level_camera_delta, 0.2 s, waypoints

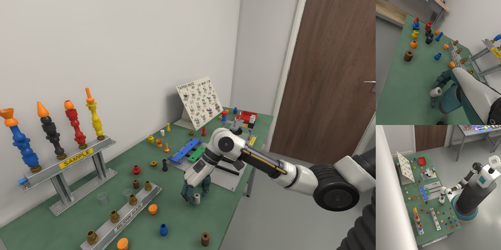R 27 488 417, 1 100 0, -89 1 -46, 34, tips 15 22 125, 24 71 126, 6 71 125, -10 40 66, -22 39 59. Base. Camera 510, -1 44 90, 100 1 0

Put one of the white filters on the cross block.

R500500500500500500484t500507500i500489500m500489500r500500500l500500500 B500500500
